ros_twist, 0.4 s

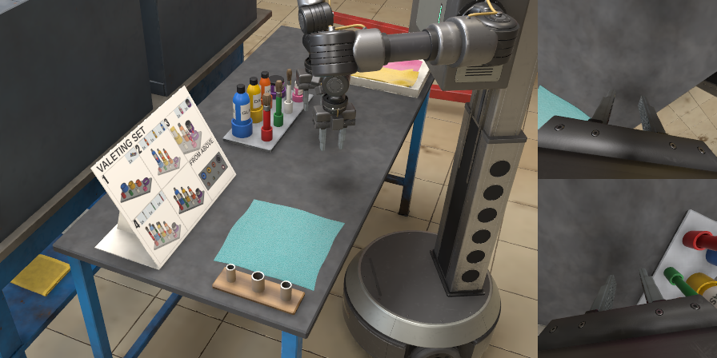R 416 -105 111, 0 0 -100, 100 9 0, 41. L 395 113 112, 0 0 -100, -100 -10 0, 41. Base. Camera 676 1573 1110, -6 -79 -60, -100 7 0

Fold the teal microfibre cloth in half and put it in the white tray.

right_twist: {linear: {x: -0.001, y: 0.001, z: 0.002}, angular: {x: 0.00, y: 0.00, z: 0.00}}
right_gripper: {position: 0.041}
left_twist: {linear: {x: 0.000, y: 0.000, z: 0.000}, angular: {x: 0.00, y: 0.00, z: 0.00}}
left_gripper: {position: 0.041}
cmd_vel: {linear: {x: 0.000, y: 0.000}, angular: {z: 0.581}}
